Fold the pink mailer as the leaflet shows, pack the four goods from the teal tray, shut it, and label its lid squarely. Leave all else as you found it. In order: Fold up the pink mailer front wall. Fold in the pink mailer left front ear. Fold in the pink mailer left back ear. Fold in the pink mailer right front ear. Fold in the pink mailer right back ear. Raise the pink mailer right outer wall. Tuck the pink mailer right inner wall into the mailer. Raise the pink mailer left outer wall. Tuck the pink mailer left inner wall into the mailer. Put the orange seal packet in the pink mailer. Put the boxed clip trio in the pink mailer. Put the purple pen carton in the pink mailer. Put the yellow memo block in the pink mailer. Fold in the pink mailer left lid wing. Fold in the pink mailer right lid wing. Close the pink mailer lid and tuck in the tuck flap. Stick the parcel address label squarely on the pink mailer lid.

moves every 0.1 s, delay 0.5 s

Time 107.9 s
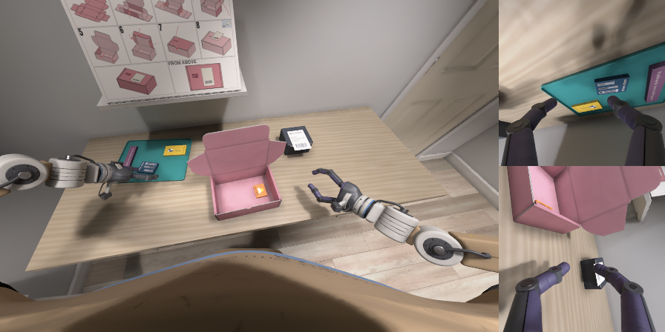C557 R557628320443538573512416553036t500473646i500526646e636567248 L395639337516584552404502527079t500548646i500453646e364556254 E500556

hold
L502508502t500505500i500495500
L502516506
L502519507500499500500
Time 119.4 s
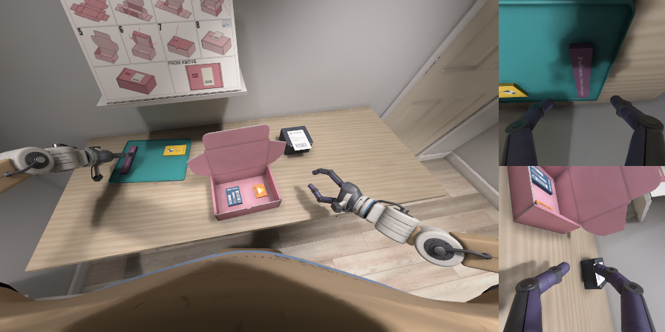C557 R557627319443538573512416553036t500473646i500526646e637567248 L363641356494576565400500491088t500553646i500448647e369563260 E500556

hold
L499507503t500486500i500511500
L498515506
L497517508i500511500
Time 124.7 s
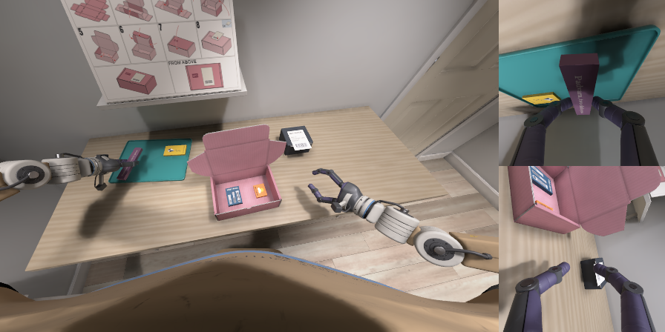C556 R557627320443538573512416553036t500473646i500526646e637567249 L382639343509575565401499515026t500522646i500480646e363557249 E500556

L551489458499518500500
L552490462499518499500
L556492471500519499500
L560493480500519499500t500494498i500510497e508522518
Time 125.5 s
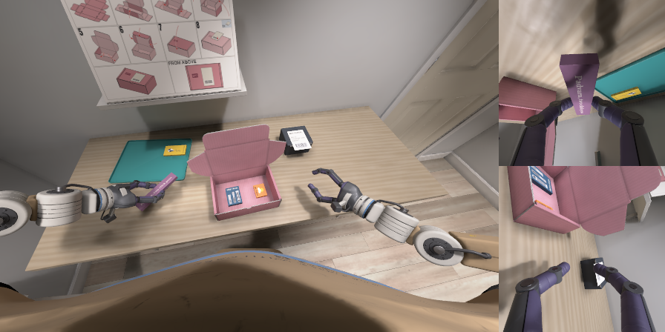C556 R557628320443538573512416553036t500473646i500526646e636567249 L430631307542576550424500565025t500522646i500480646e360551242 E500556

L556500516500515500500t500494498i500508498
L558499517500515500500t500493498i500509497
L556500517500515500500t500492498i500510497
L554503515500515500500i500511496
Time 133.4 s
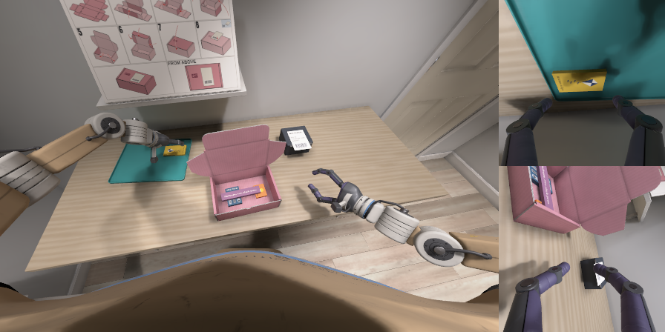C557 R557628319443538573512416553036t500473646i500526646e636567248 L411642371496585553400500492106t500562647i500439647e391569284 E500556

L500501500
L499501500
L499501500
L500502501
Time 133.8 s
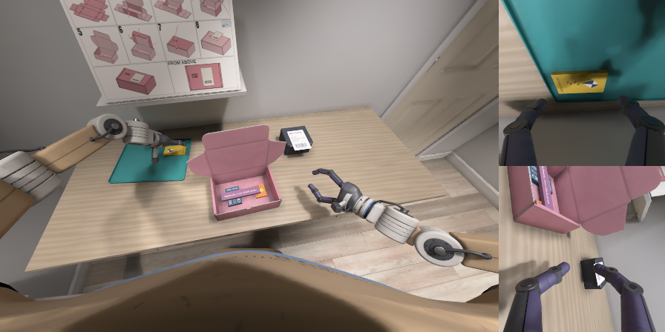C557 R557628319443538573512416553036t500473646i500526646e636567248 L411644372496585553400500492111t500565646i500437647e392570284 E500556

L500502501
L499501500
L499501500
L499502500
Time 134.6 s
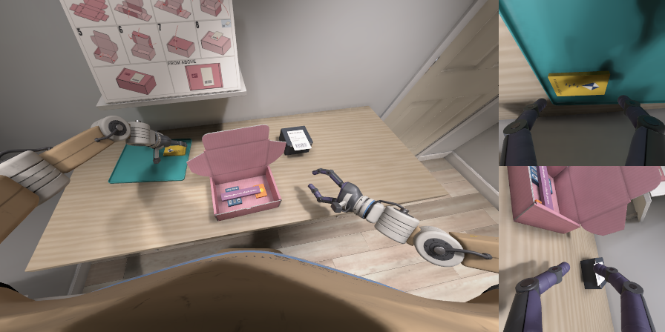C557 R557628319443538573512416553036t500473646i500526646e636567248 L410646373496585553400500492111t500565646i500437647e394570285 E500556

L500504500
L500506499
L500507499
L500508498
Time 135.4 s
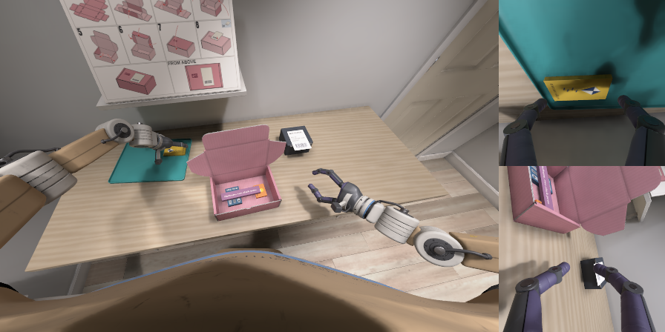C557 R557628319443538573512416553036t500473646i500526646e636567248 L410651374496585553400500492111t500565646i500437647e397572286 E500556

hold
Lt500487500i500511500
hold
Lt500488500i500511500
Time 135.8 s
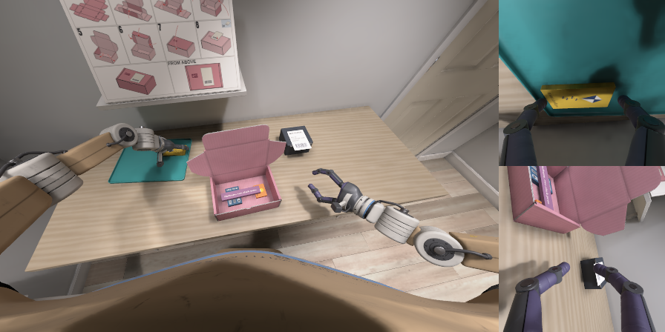C557 R557628319443538573512416553036t500473646i500526646e636567248 L410654375496585553400500492111t500565646i500437647e399573286 E500556

Lt500497501i500499500
L499500498t500502501i500505501
Lt500498501i500511501
Lt500496501i500515501
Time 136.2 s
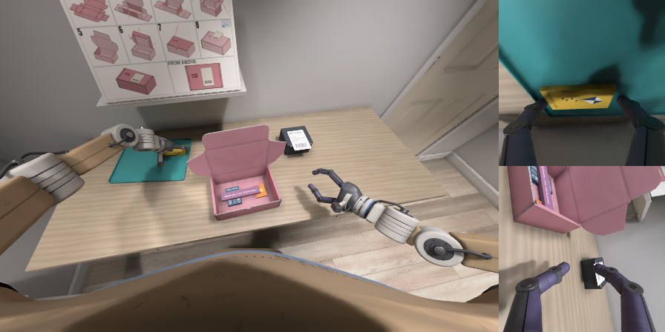C557 R557628319443538573512416553036t500473646i500526646e636567248 L410654375496584553400500492097t500557646i500443647e399573287 E500556

Lt500493501i500515501
Lt500491500
Li500513500
hold
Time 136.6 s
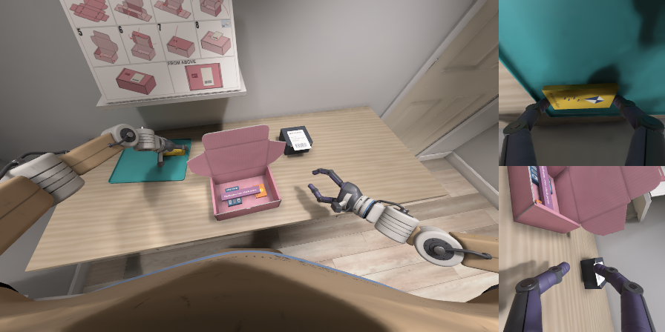C557 R557628319443538573512416553036t500473646i500526646e636567248 L410654375496584553400500492098t500557647i500443647e399573287 E500556

hold
L499496498
L499490498
L499480499
L500472499
L500474498
L499486498
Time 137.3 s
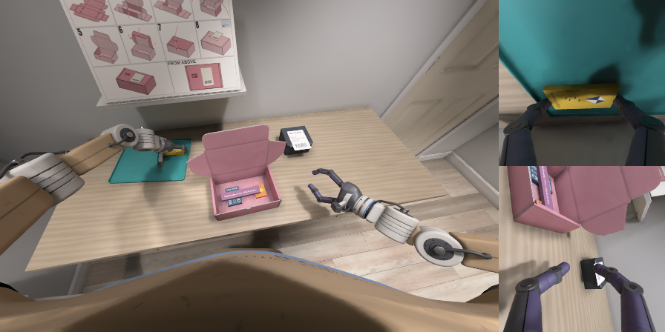C557 R557628319443538573512416553036t500473646i500526646e636567248 L410654374496585553400500493095t500557646i500445646e398573286 E500556

L500495499
hold
hold
L508494477500505500500e483498489
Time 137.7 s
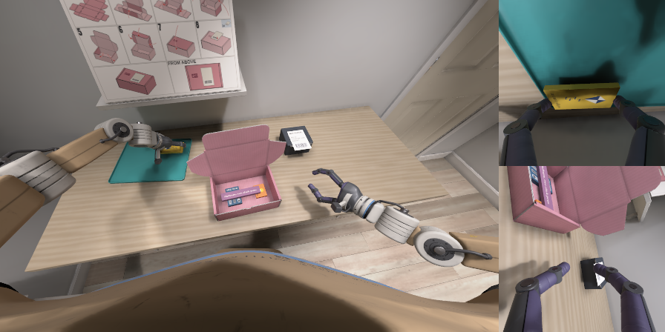C557 R557628319443538573512416553036t500473646i500526646e636567248 L410644374496585553400500492095t500557646i500445646e394570286 E500556

L517488455500511500500
L521486444500513500500
L522487444499513500500
L523487443499514500500
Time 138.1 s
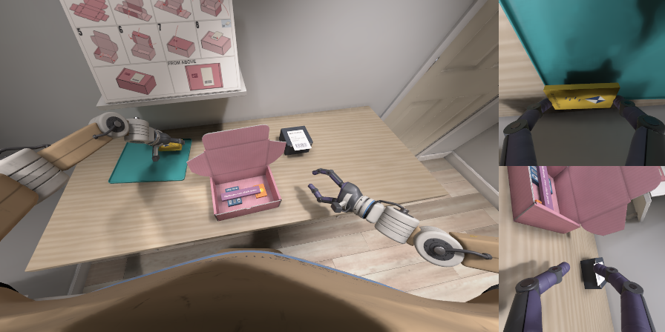C557 R557628319443538573512416553036t500473646i500526646e636567248 L410644374496585553400500492095t500557646i500445646e394569286 E500556

L523486444499515499500
L524486443499515499500
L524486441499515500500
L523486442500515500500
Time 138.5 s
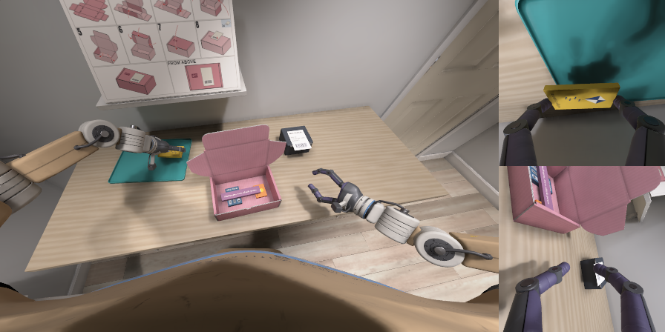C557 R557627319443538573512416553036t500473646i500526646e636567248 L418639357503584553400500507095t500557646i500445646e381568274 E500556

L522487447500514499500
L514491466499509499500
L505496487
hold
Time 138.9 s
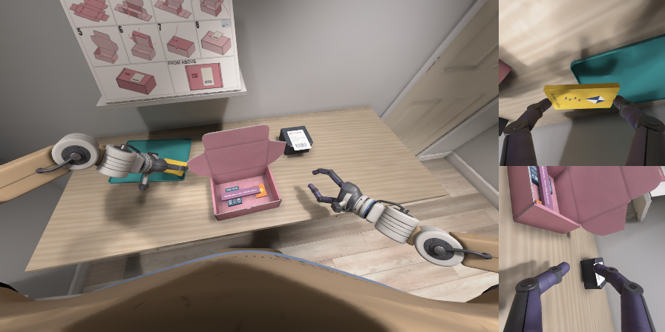C557 R557627319443538573512416553036t500473646i500526646e636567248 L430633330515585551405499530095t500557646i500445646e372565264 E500556

hold
B500499501
B501495510
B502487527
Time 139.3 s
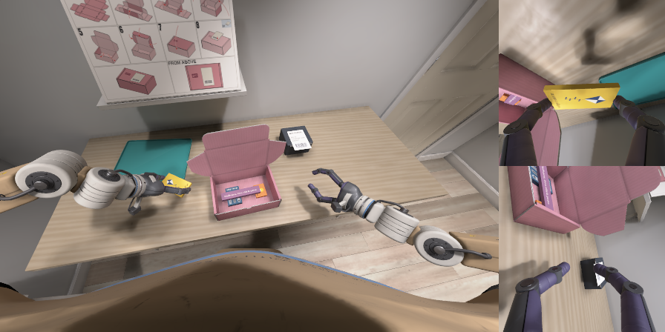C556 R557627320443538573512416553036t500473646i500526646e636567249 L436630316522585548409500542095t500557646i500445646e369563260 E500556

B503479544
B504473555
B504471558
B504474554
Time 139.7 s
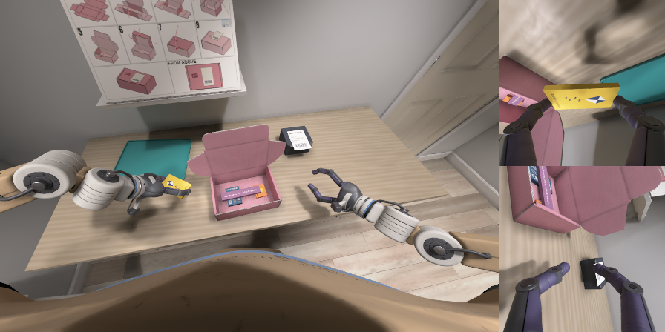C557 R557627320443538573512416553036t500473646i500526646e637567249 L436630315523585548409500542095t500557646i500445646e370563259 E500556

B503479544
B502487526
hold
hold
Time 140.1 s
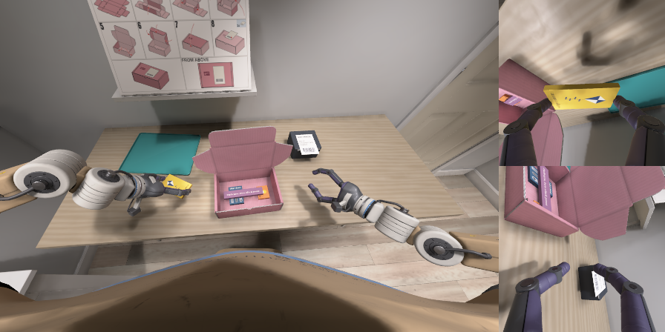C556 R557628320443538573512416553036t500473646i500526646e638567251 L436630315523585548409500542095t500557646i500445646e370563258 E500556

hold
hold
hold
hold
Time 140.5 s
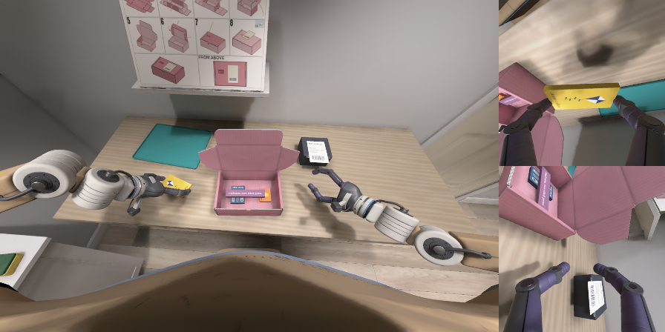C557 R557628320442538573512416553036t500473646i500526646e635567248 L435629315522585548409500542095t500557646i500445646e368563260 E500556

hold
hold
L524499499500504500500
L549500499500509500500
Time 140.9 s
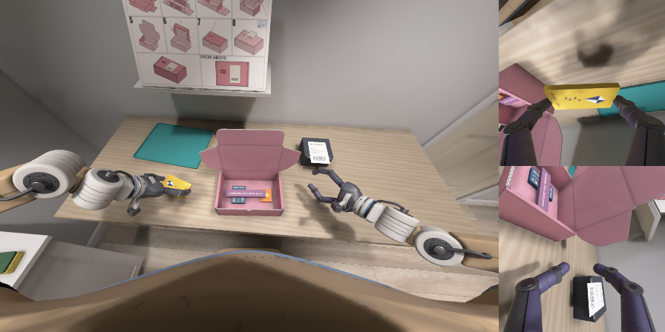C557 R557628320443538573512416553036t500473646i500526646e636567248 L436630315523585548409500542095t500557646i500445646e369563260 E500556

L560501500500511500500
L559500500500510500500
L559500499500510500500e548511540
L558500499500510500500e548502538
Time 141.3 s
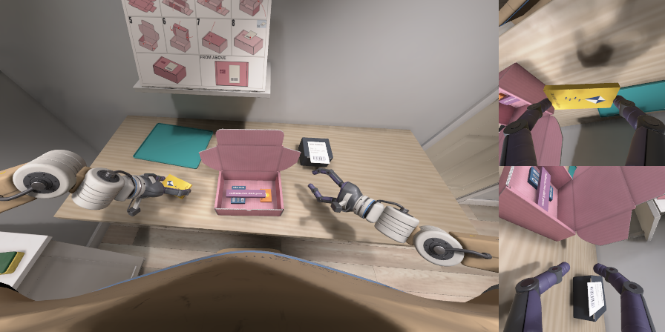C556 R557627320443538573511416553036t500473646i500526646e637567249 L443630315525585547411501546095t500557646i500445646e372565263 E500556

L558500500500511500500e549501531
L555501500500510500500e547505522
L550509499500509500500e540510512
L538517499501507500500e528517498
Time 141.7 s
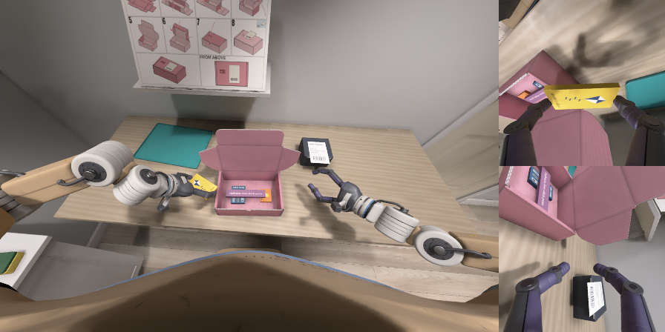C557 R557627319443538573512416553036t500473646i500526646e636566248 L469630315532585542420500559095t500557646i500445646e390573280 E500556

L520526498501504499500e510522487
L505532498
L497525499
L497514499
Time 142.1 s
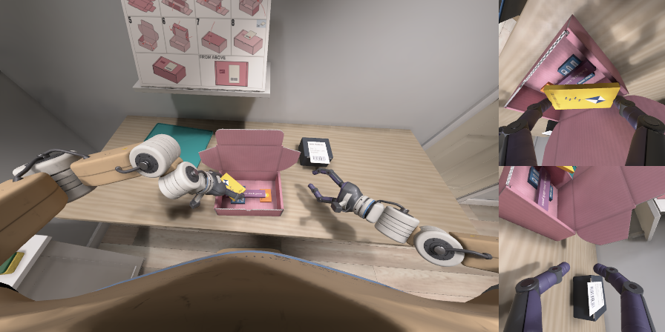C557 R557628319443538573512416553036t500473646i500526646e636567248 L491634316537585537429500570095t500557646i500445646e409575290 E500556

L498509499
L498507499
hold
L498500499t500492501i500514501
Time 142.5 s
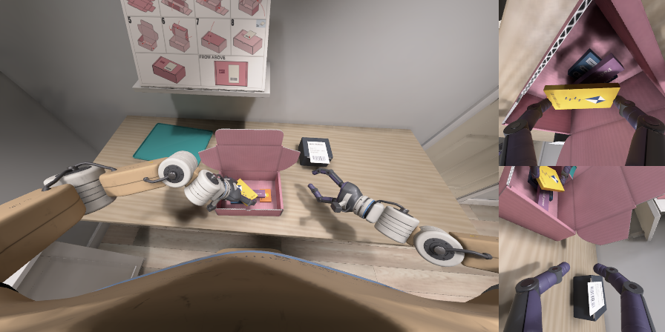C557 R557627319443538573512416553036t500473646i500526646e636567248 L495644316538585537430500572095t500557646i500445646e412583286 E500556

hold
hold
Lt500496501i500507501
Lt500499500i500499500
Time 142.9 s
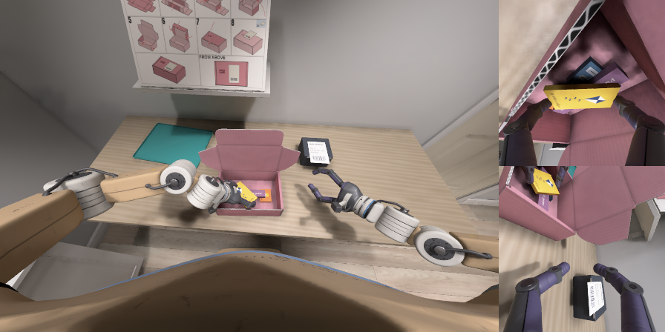C557 R557627319443538573512416553036t500473646i500526646e636567248 L495648316538585537430500572095t500557646i500445646e410584284 E500556

Lt500502500i500498500
Lt500504500i500496500
Lt500508500i500491500
hold
Li500495500
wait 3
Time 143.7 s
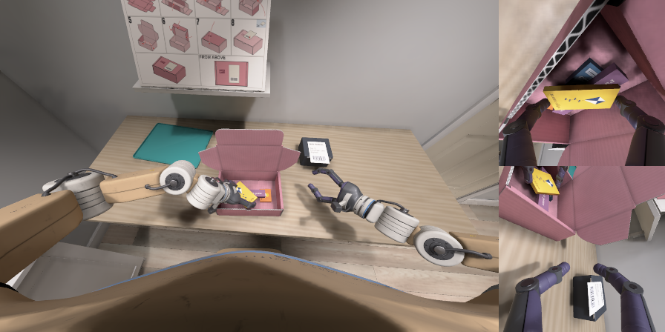C557 R557627319443538573512416553036t500473646i500526646e636567248 L494648316538585537430500572109t500563646i500438647e410584284 E500556

Lt500499500
hold
L499497499
L499493499
L499484499
L500471499
L495463499500499499500
L487462500499498496500
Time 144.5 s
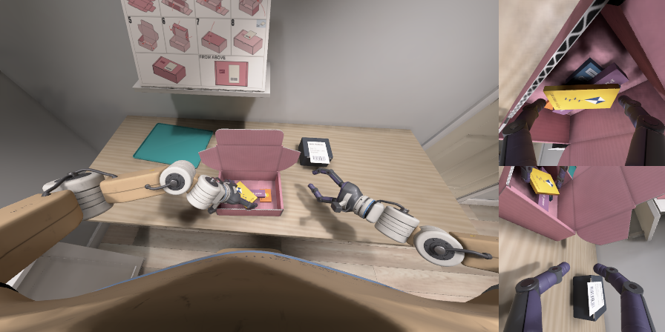C557 R557627319443538573512416553036t500473646i500526646e636567248 L494648316538585537430500572114t500565646i500435647e410584284 E500556

L470471500498496489500
L449484499496493480500
L434491499495491474500
L430492501496491473500
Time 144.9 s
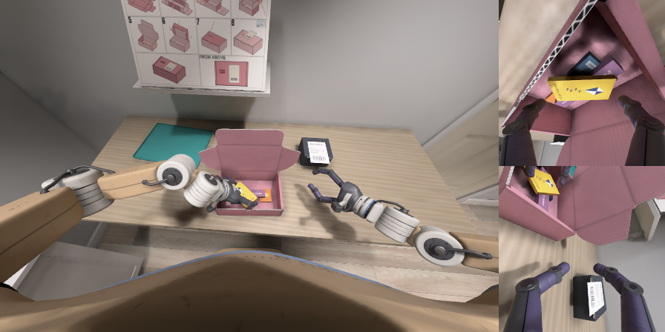C557 R557627319443538573512416553036t500473646i500526646e636567248 L494637316539584538430501571113t500565646i500435647e411580287 E500556

L430492502496492472500
L432492503494493472500
L431493503493494472500
L430494502492495472500
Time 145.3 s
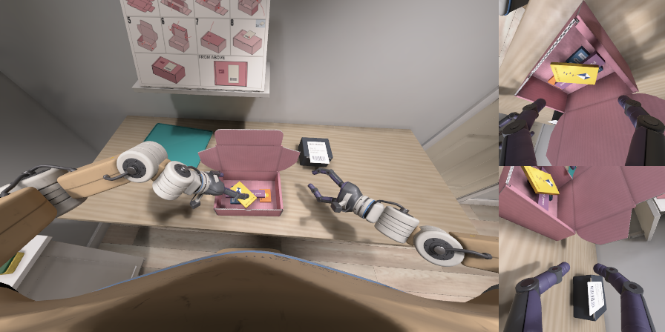C557 R557627319442538573512416553036t500473646i500526646e636567248 L476629315555575537426523563113t500565646i500435647e384577270 E500556

L445494500494497479500
L472496499498499489500
hold
hold
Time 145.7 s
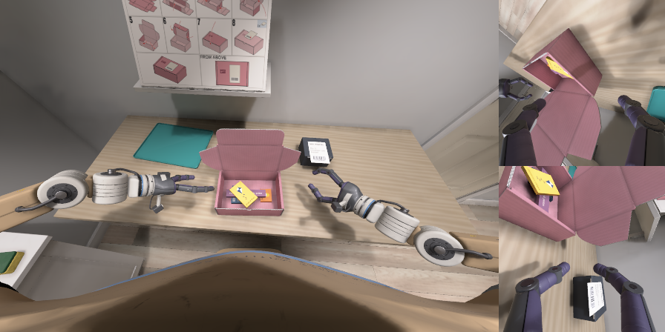C556 R557627320443538573512416553036t500473646i500526646e636567249 L447626317577551538436557552113t500565646i500435647e365564248 E500556

hold
R479499493501494495500t500505500i500495500 L503489508486499496500t500489500i500512500
R457499488502487490500 L506480517472499491500
R449499487503485488500t500505500 L507476521466500488500t500490500i500512500e511504533
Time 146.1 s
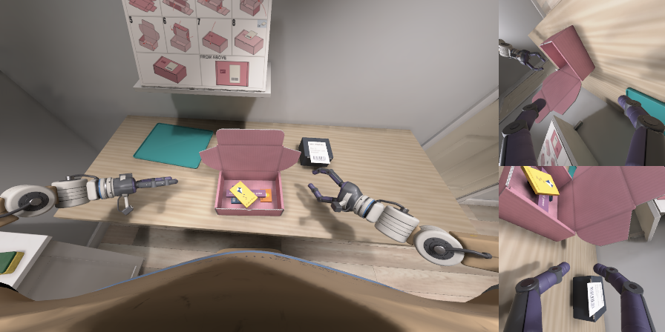C557 R557627320443538573511416553036t500473646i500526646e637567248 L433624317585537538448571547113t500565646i500435647e364561244 E500556

R449500486503485488500t500505500i500495500 L507475521466500488500t500495500i500512500e514502536
R450500485502485488500t500505500i500495500 L508474519467500489500t500496500i500512500
R450501484502484487500t500505500i500495500 L509472518466500489500t500495500i500512500
R450501483503484487500t500505500i500495500e473514531 L509471518466500489500t500493500i500512500
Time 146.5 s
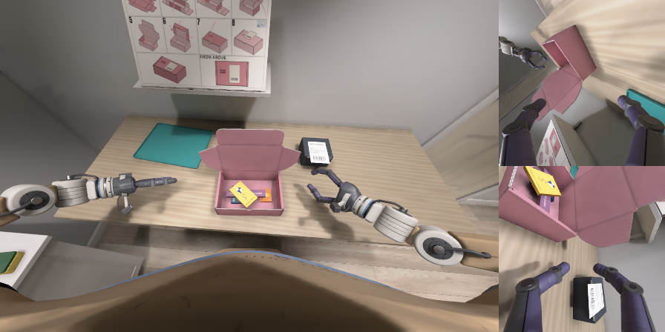C556 R551628318440540570504415552032t500476646i500524646e634569251 L434621319586538534451579536102t500560646i500441647e365562249 E500556

R451501484503485488500t500505500i500495500e469512534 L509471518467500489500t500492500i500512500
R451501484502485488500t500505500i500495500 L510470518466500488500t500492500i500505500
R454502484502485488500t500505500i500495500 L512470517468499489500t500492500i500505500
R472506489501491493500t500505500i500495500 L524479511480499494500t500489500e519496520
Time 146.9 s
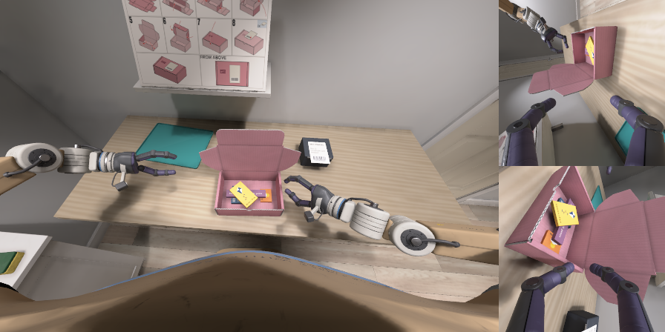C557 R526629311433550555473415545018t500483646i500517646e626577260 L438610329594533513469594484077t500551646i500457647e372563265 E500556

R491510495500497498500t500505500i500495500 L537492501t500499499i500505499e507515500
R500512497t500505500i500495500 L543498495t500496499i500511498e505525494
R501512498i500495500 L543499496t500499500i500501500e508524495
R500513499500500500500t500506497i500491496 L543499498t500494500i500504500
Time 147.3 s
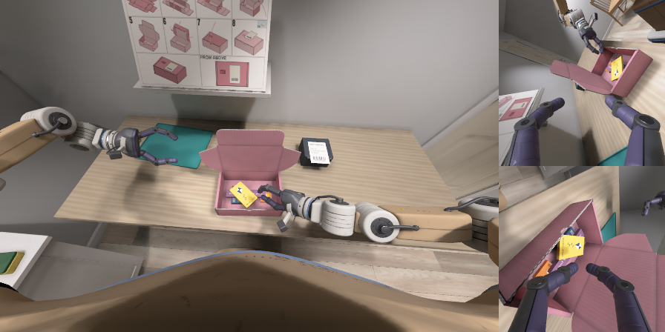C557 R505630303432560543450420533007t500489646i500512647e611582274 L442597336598519501485579440059t500541646i500466647e384557284 E500556

R500512500t500514493i500479489 L542499498t500497501i500495501
R500510499t500508496i500486493 L543499498t500498500
R500509500t500500499i500493497 L539499499502500499500
Ri500493497 L524500499508501499500
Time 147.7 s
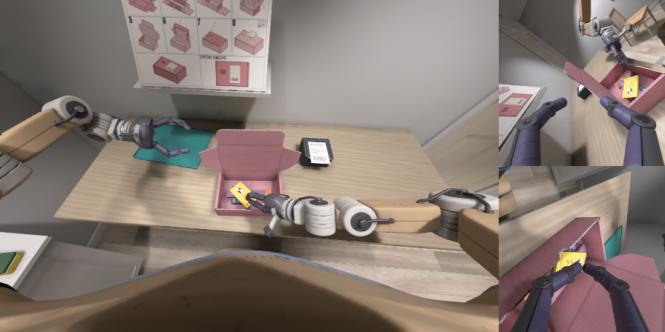C557 R502635303433561541447421532000t500493646i500508647e608585274 L456595337598518499486575436047t500536645i500473646e387565283 E500556

Ri500493497 L508501499515502500500
Rt500498499 L499502500518503500500
Ri500493497 L499501500519503500500
L500500499519502500500
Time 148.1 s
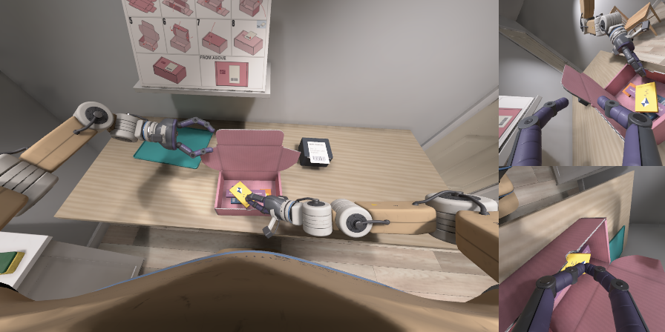C556 R502637303433563541446422532000t500498645i500509647e607585275 L474595337598518500486576436046t500532646i500470646e393572284 E500556

Rt500497500 L499500497519501500500
L500500496519500500500
Ri500494498 L500499495519499501500
L500499494519498501500
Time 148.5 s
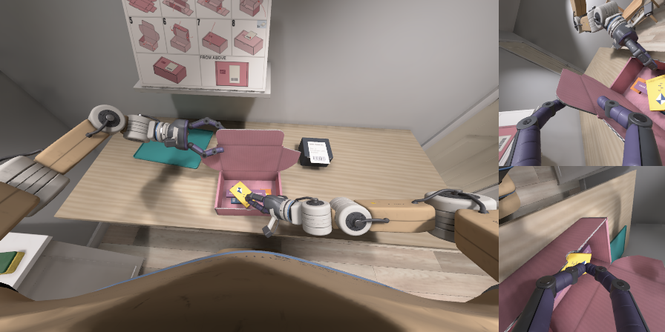C556 R502637303434563540446423532000t500498644i500510647e607585275 L478596337599517500484589458047t500532646i500469647e393572284 E500556

Rt500497500 L499500493520498501500
Rt500496500 L499501493520499501500
L499502493519499502500
Ri500495498 L499502494520498503500
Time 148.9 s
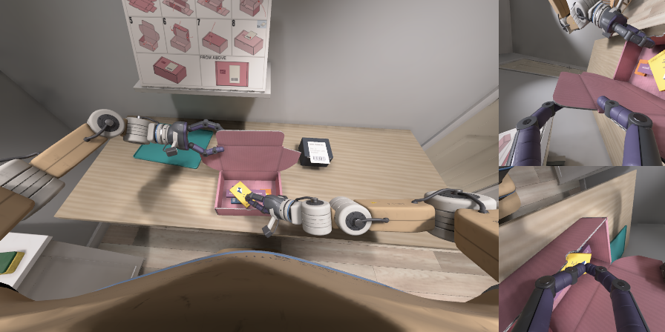C556 R502637303434563540445423532000t500498644i500510647e607585275 L478597337598517503484597481047t500532646i500468647e390573280 E500556

L498503494520498503500t500501501i500501500
L498503494520498503500t500502501
Rt500495500 L498504495520498504500
Ri500495498 L498505496520499505500t500504500i500502500
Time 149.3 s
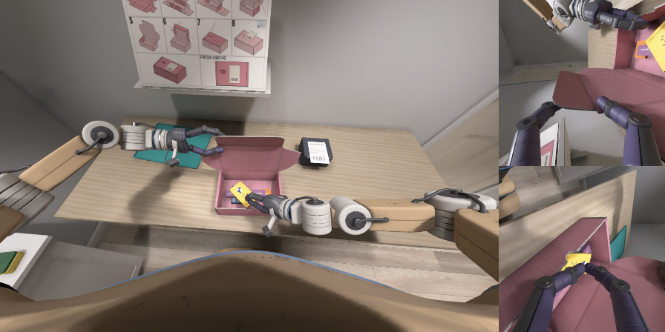C556 R502637303434563540446423532000t500498644i500510647e607585276 L478598334598517511482598511047t500531646i500468647e386576274 E500556

L498507496520499505500
L499509496518499504500t500506500
Ri500496499 L499512496514500504500t500507501
L499518496505501502500t500508501
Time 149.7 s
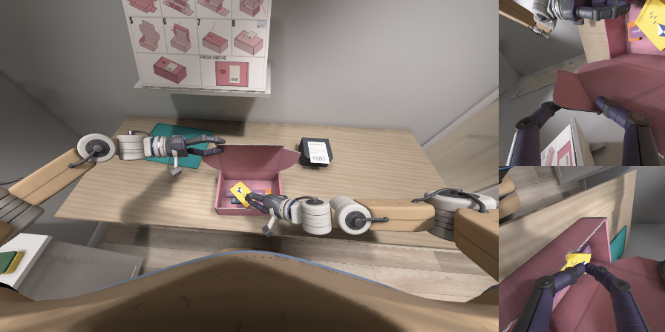C556 R502637303434563540445423532000t500498643i500510647e607585276 L478599332597517519477590536045t500529646i500468647e383578268 E500556

Rt500495501 L500523497495501500500t500508501
L501523499487502498500t500507501
L502520500483503497500t500502500i500504499
L502517500481503497500t500493499i500509498
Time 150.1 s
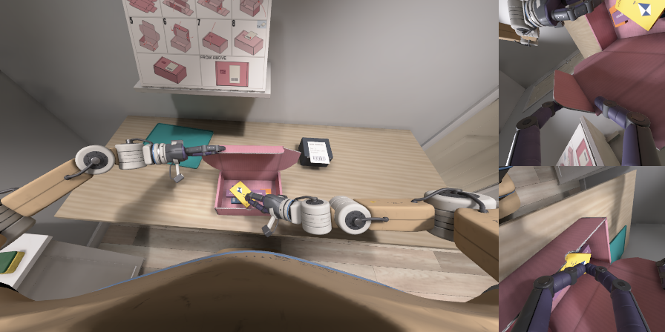C556 R502637304434563540445423532000t500498643i500510647e607585276 L477602330595517525472577557045t500529645i500468647e381579265 E500556

L502515500481502497500t500488498i500515497
L502513501481502498500
Rt500494501 L502512501480502499500
L501511502480502499500t500506501i500503500
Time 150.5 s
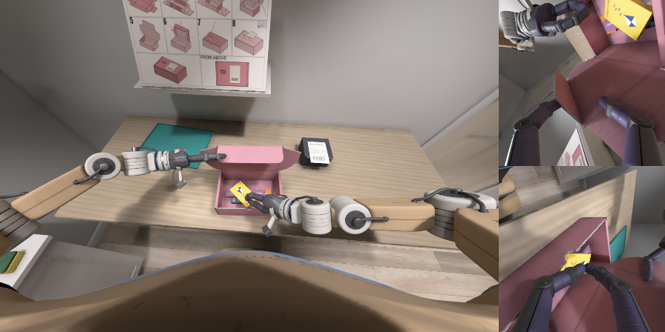C556 R502637304434564540445423532000t500498643i500510647e607585276 L477610330596517521475584548057t500536647i500463647e385581267 E500556

L501511501481502499500i500503500
L500507500488501499500i500503501
Ri500496498 L501502500495501500500
Li500508500
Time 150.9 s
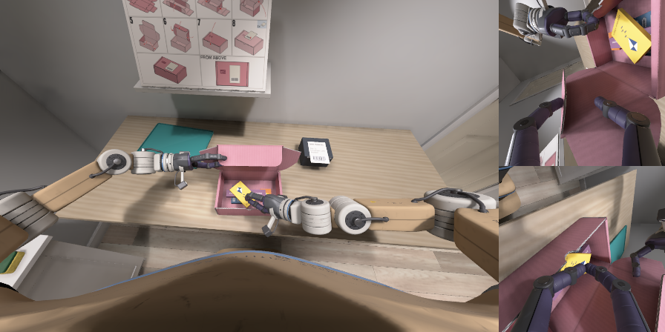C556 R502637303434563541445423532000t500498643i500510647e607585276 L478616330598517512481596521042t500525645i500466646e389582272 E500556

Li500509499
Ri500497499 L501500499i500510499
Li500510499
L500499498t500494500i500504499
